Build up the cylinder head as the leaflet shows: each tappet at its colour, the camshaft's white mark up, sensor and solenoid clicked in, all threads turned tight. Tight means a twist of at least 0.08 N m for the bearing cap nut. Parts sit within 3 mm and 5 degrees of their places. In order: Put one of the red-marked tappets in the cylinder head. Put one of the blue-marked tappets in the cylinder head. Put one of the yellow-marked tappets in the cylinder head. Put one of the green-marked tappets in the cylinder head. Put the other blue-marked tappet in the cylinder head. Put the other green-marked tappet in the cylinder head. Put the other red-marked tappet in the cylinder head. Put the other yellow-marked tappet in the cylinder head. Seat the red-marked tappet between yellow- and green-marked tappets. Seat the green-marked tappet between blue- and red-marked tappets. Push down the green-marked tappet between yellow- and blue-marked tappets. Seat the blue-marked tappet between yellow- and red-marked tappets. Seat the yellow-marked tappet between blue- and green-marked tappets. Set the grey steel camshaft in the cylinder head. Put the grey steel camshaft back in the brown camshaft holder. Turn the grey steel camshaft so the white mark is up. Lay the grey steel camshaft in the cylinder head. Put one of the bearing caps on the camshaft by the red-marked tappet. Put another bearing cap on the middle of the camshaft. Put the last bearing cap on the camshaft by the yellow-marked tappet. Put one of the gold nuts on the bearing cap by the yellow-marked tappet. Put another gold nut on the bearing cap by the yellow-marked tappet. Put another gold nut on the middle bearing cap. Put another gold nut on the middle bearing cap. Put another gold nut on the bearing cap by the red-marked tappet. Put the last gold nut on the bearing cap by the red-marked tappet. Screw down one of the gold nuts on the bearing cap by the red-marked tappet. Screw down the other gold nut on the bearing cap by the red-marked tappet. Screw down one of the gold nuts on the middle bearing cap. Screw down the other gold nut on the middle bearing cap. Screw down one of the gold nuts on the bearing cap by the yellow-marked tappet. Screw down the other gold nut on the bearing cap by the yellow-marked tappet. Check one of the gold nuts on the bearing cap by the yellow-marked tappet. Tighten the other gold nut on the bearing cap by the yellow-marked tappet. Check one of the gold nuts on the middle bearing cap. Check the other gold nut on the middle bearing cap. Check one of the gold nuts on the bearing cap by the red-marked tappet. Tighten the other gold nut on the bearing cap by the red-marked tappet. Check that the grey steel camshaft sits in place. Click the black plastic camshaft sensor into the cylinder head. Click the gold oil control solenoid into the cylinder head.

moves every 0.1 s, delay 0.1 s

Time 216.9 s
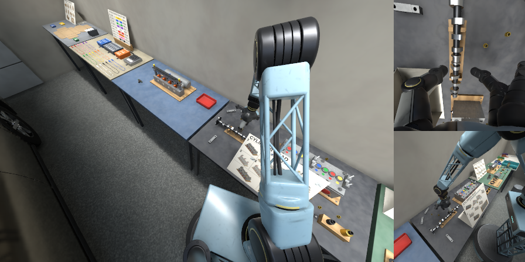C555 R578699400500600499567500575052t500461676i530625657m500537678r470625657e545539333

R489518507
R496513503
R499507500
hold
hold
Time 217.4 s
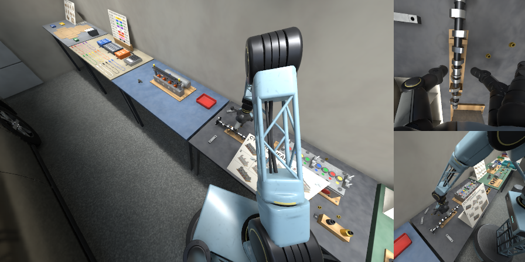C555 R574707402500600500566500575052t500461676i530625657m500537678r470625657e543546338

hold
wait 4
R499509497
R498519495
R499527496
R500529498
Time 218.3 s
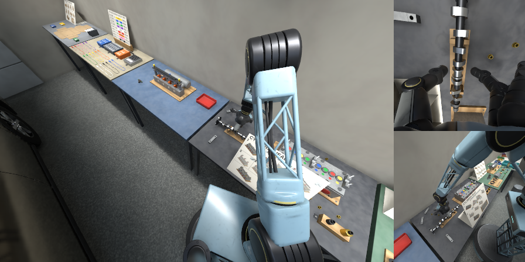C555 R573710401500600500566500575052t500461676i530625657m500537678r470625657e544547340

R500522499
R500513500
R500507500
R500506499
hold
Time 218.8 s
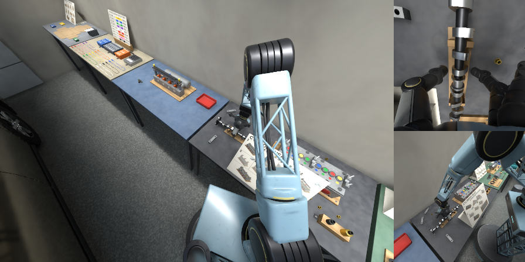C555 R573721401500600500566500575052t500461676i530625657m500537678r470625657e545554344

R500501500
Rt500502500m500498500
Rt500505500m500495500
Rt500505500m500495500
Rt500505500m500495500
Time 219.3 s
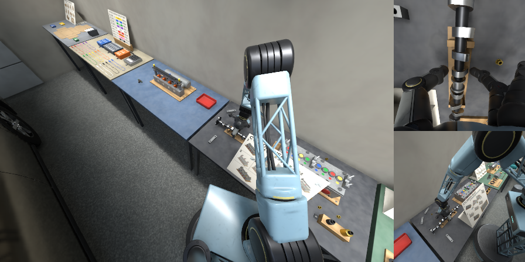C555 R573722401500600500566500575047t500464676i530625657m500534678r470625657e546554345

Rt500505500m500495500
Rt500505500m500495500
Rt500505500m500499500
Rt500505500
Rt500505500
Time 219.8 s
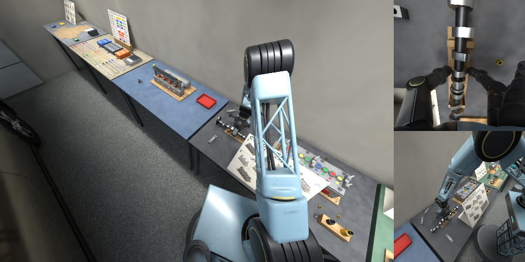C555 R573722401500600500566500575036t500471676i530625657m500530678r470625657e546554345

Rt500505500
Rt500505498i500499501m500490497r500498501
Rt500515494i500494505m500472490r500495504
Rt500526489i500493506m500458481r500493506
Rt500528487i500492506m500456478r500492506
Rt500529487i500492506m500455478r500492506
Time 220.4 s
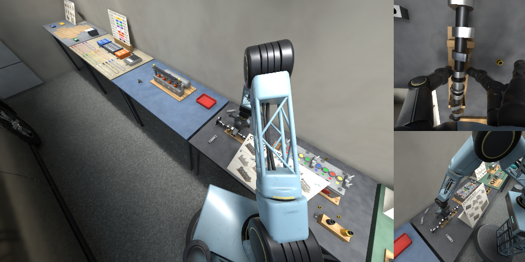C555 R573722401500600500566500575029t500475675i530619662m500527678r470619661e546554345

Ri500492506r500492506
Rt500527488i500492505r500492505
Ri500492505r500492505
Ri500492505r500492505
Ri500492505r500492505
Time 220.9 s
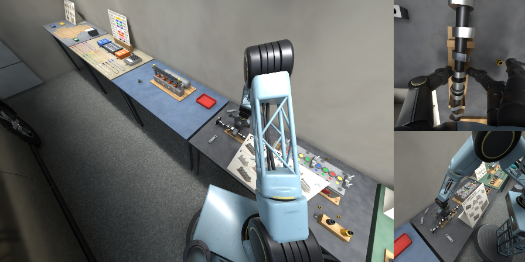C555 R573722401500600500566500575029t500475675i530607670m500527678r470607670e546555345

Ri500492505r500492504
R500497500i500494503r500493503
R500496500r500495502
hold
Ri500498501r500498501
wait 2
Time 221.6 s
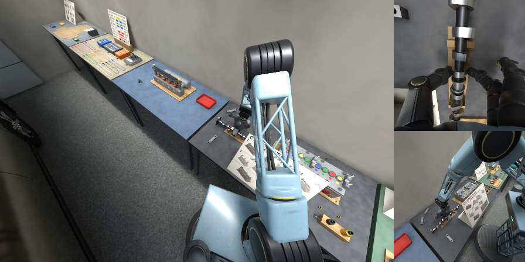C555 R573722401500600500566500575029t500475675i530596676m500527678r470595676e546554345

R500494500
R500491500
R500487500
R500483499
R500479499
R501472499
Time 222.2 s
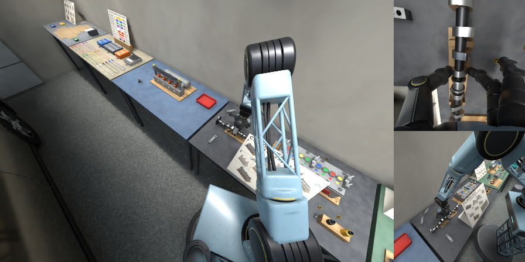C555 R573719400500600500566500575029t500475675i530595676m500527678r470595676e545553343

R501469499
R502470498
R504468496
R509463494
R517459489
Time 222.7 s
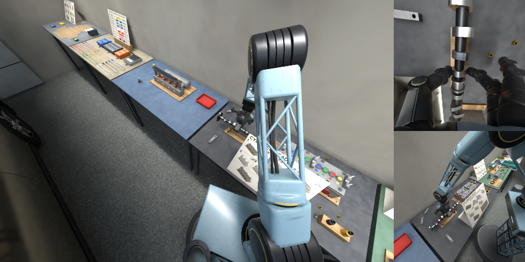C555 R574705399500600500566500575029t500475675i530595676m500527678r470595676e544544336

R525459484e507477479
R532464480e511479480
R535469477e517482481
R539475475e521485483
R541479474e522487485
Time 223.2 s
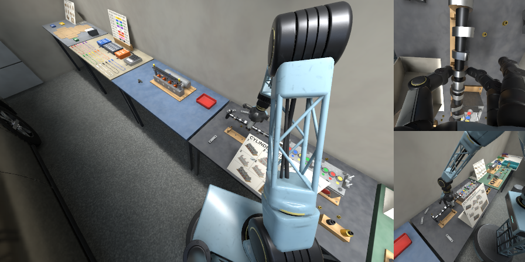C555 R590688390500600500566500575029t500475675i530595676m500527678r470595676e550532326

R541484473e523489487
R541487473e524492489
R542490473e524494490
R543492473e525496492
R542493473e525497492
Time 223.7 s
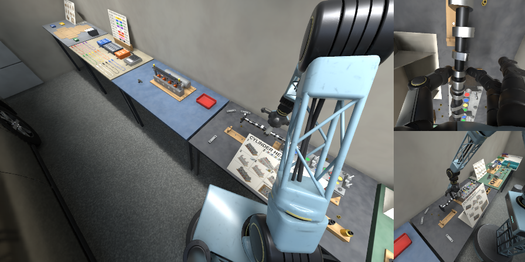C555 R613684376499600500566500575029t500475675i530595676m500527678r470595676e562526319

R542494473e525498492
R542495472e525499492
R542495472500501499500e525500492
R542495473
R542494473
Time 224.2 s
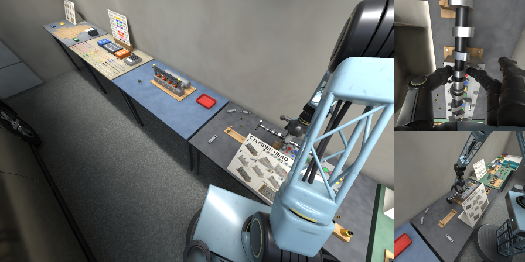C555 R636685361499600500567500575029t500475675i530595676m500527678r470595676e576526316

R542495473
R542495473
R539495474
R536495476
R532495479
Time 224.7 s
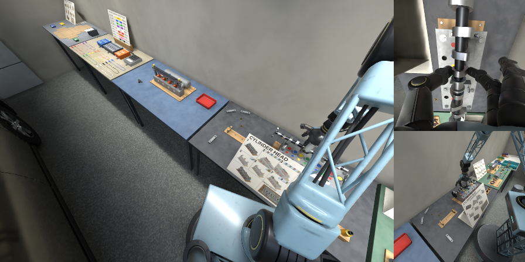C555 R658685348500600500567500575029t500475675i530595676m500527678r470595676e591527312

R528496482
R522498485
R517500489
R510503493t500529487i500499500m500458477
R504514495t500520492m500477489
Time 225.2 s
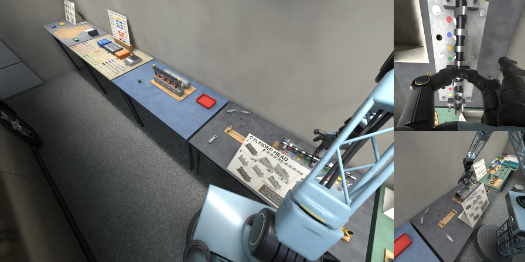C555 R671686340500600500567500574000t500487671i530595676m500504669r470595676e601529309

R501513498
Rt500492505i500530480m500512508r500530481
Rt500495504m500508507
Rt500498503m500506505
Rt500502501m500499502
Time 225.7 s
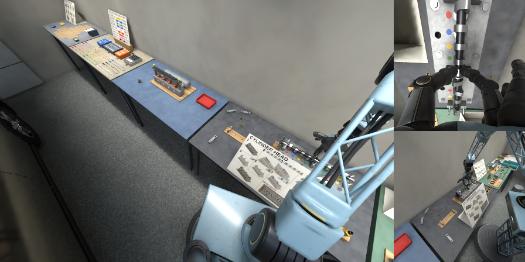C555 R672689339500600500567500575005t500484675i530620660m500512677r470621660e603531310

Rt500504501m500496501
Rt500504500m500496500
Rt500497500m500504500
Rt500492500m500509500
Rt500489500m500512500
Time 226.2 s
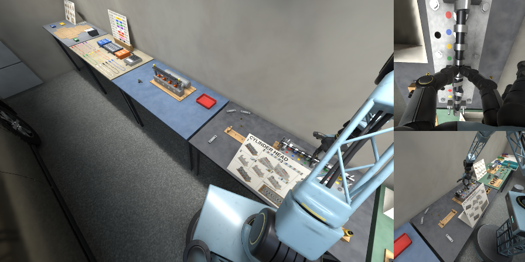C555 R672689339500600500567500574002t500486676i530624657m500511678r470624657e603531310

Rt500488500m500512500
Rt500488500m500512500
Rt500488500m500512500
Rt500488500m500512500
Rt500491500
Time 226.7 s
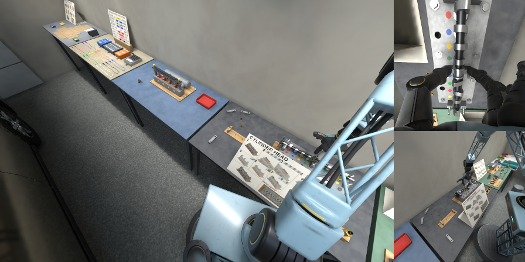C555 R672689339500600500567500574038t500469676i530624657m500530678r470624657e603531310

Rm500505500
hold
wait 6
R500501500
hold
hold
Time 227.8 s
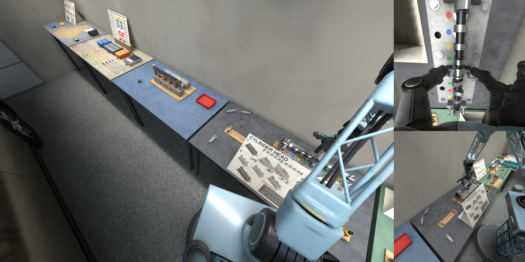C555 R672689339500600500567500574051t500462676i530624657m500536678r470624657e603531310

R500500500
hold
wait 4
R499495500
R498489501
R496486503498500497500
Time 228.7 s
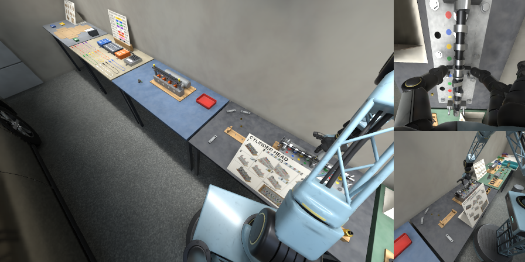C555 R672689339500600500567500574051t500462676i530624657m500536678r470624657e603531310

R495489504496500496500
R496497504497500497500
R499503501
R500504499
hold
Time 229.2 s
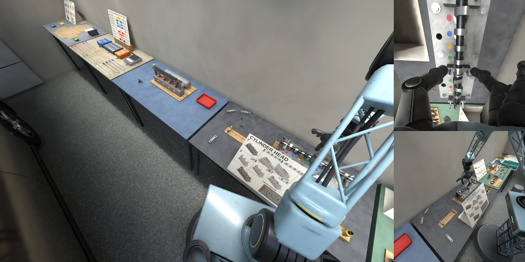C555 R670685340504600497567500574052t500462676i530624657m500536678r470624657e597529311

hold
hold
hold
hold
hold
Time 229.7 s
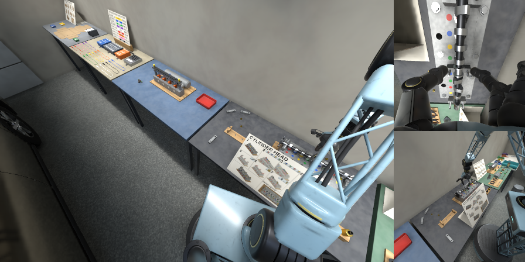C555 R670686340504600497567500575052t500462676i530624657m500536678r470624657e597529312

R501510500
R501521500
R501525500499500500500
R500523500
R499517500
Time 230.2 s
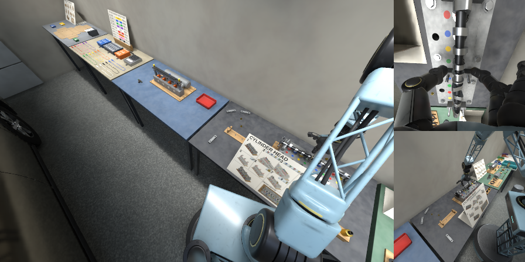C555 R670694340504600496567501575052t500462676i530624657m500536678r470624657e600533315

R500511500
R500507500
R500506500
hold
hold
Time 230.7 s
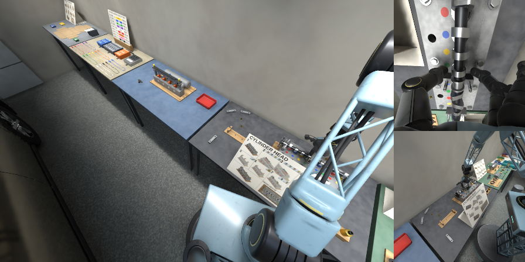C555 R670700340504600496567500574052t500462676i530624657m500536678r470624657e603537317

Rt500502500m500498500
Rt500505500m500495500
Rt500505500m500495500
Rt500505500m500495500
Rt500505500m500495500
Rt500505500m500495500
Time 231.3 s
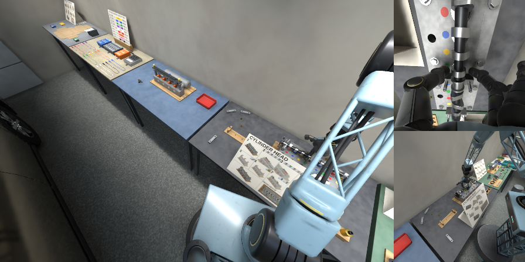C555 R670700340504600496567500575042t500466676i530624657m500531678r470624657e603537317

Rt500505500m500495500
Rt500505500m500495500
Rt500505500m500495500
Rt500500499m500495500
Rt500499500m500495500
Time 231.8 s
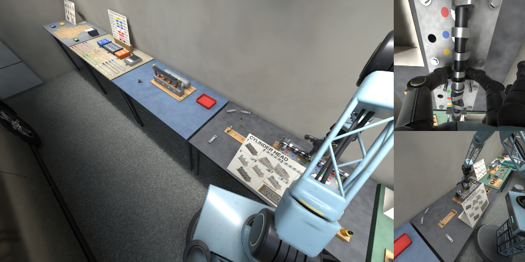C555 R670700340504600496567500575029t500472676i530624657m500524678r470624657e603537317

Rm500495500
Rt500506499i500500501m500493498
Rt500518494i500497503m500477490r500497502
Rt500528489i500493506m500463480r500493506
Rt500530486i500493506m500458475r500491508
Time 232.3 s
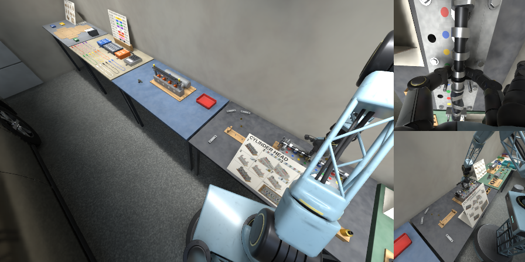C555 R670700340504600496567500575023t500473676i530623658m500519678r470621660e603537317

Rt500530487i500492506m500458476r500493506
Ri500492506r500494504
Ri500492506m500458476r500495504
Ri500492505r500497502
Ri500492505
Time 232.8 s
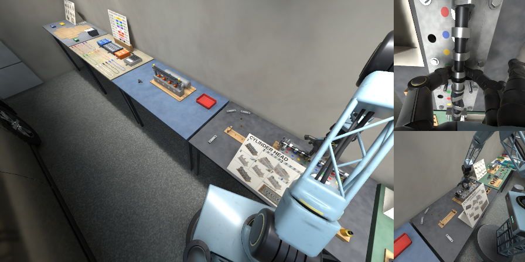C555 R670700340504600496567500575021t500474675i530611668m500519677r470608670e603537317

Ri500492505
R500496500i500492505r500498501
R500494500
R500491500r500497502
R500487500r500497502
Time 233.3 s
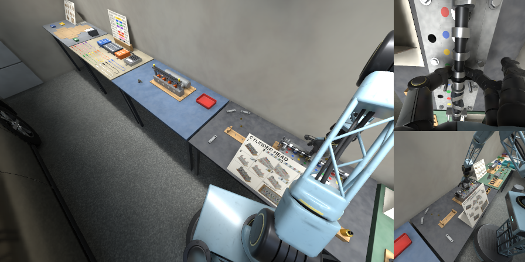C555 R670700340504600496567501575021t500474675i530600675m500519678r470606671e603537317

R500482500
R500480500m500457475r500499500
R500473500
R500474500r500499500
R500482499r500497502
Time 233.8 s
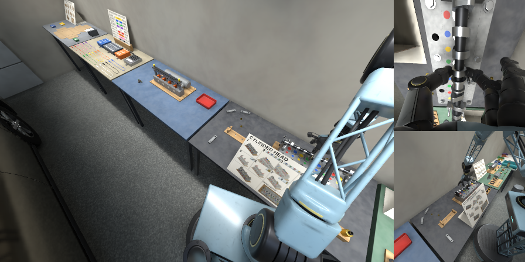C555 R670692340504600496567500575021t500475675i530599675m500519678r470603673e600533314

R499492499r500495502
hold
hold
Rr500496501
hold
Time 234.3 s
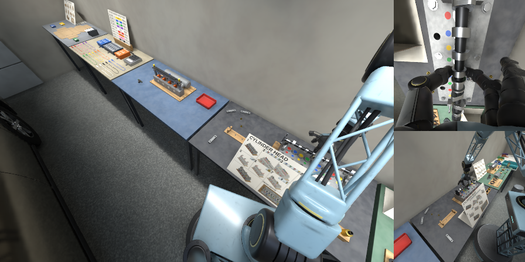C555 R670690340504600496567500575021t500475675i530599675m500519678r470598675e599532313

R499491501
R497485501
R491480504
R483480509
R475483515
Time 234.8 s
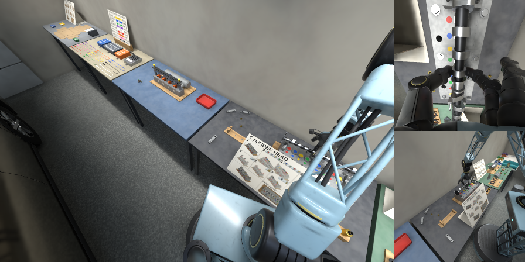C555 R668686342504600496567500574021t500475675i530599675m500519678r470594676e596530312

R468488520e476495505
R462493523e475497507
R458496525501499501500e476499507
R457497526e476499507
R458497526
